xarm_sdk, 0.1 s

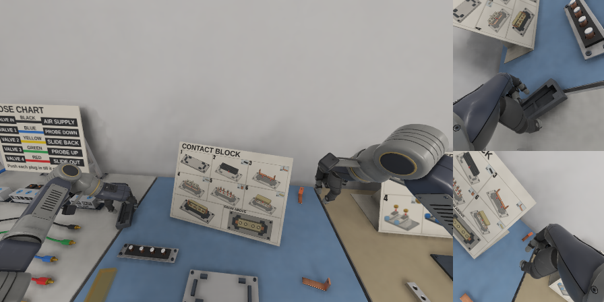R 457 -278 229, 0 0 -100, 100 0 0, 10, tips 15 29 124, 15 64 126, 6 44 74, -10 40 66, -22 39 59. L 596 387 29, 17 6 -98, -27 96 1, 40, tips 15 -8 125, 15 -83 126, 6 -43 74, -10 -40 66, -22 -39 59. Base. Camera 124 -2 574, 86 -2 -52, -3 -100 0
right.set_servo_cartesian([456.9, -278.5, 229.1, -179.9, -0.1, 90.0])
right.set_gripper_position(85)
right.move_thumb(14.9, 29.3, 124.4)
right.move_index(15.3, 64.0, 125.7)
right.move_middle(6.0, 43.9, 74.5)
right.move_ring(-9.8, 40.1, 66.3)
right.move_little(-21.7, 38.6, 59.3)
left.set_servo_cartesian([595.9, 386.9, 29.0, 179.3, 10.2, -164.3])
left.set_gripper_position(359)
left.move_thumb(15.5, -7.8, 124.8)
left.move_index(15.1, -83.2, 125.6)
left.move_middle(6.2, -43.4, 73.8)
left.move_ring(-10.0, -39.9, 65.8)
left.move_little(-21.7, -39.3, 59.3)
base.move(0.0, 0.0, 0.0)

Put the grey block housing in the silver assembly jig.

right.set_servo_cartesian([456.7, -278.6, 229.1, -179.9, -0.1, 90.0])
right.set_gripper_position(88)
right.move_thumb(14.8, 29.1, 124.4)
right.move_index(14.8, 64.5, 125.3)
right.move_middle(5.9, 43.6, 73.6)
right.move_ring(-9.8, 40.9, 65.9)
right.move_little(-21.4, 39.1, 59.1)
left.set_servo_cartesian([596.1, 387.2, 21.2, 179.4, 10.2, -164.4])
left.set_gripper_position(319)
left.move_thumb(15.4, -10.2, 124.8)
left.move_index(15.1, -78.2, 125.6)
left.move_middle(6.3, -43.4, 73.9)
left.move_ring(-10.0, -39.9, 65.9)
left.move_little(-21.5, -39.3, 59.4)
base.move(-0.2, 0.0, 0.0)
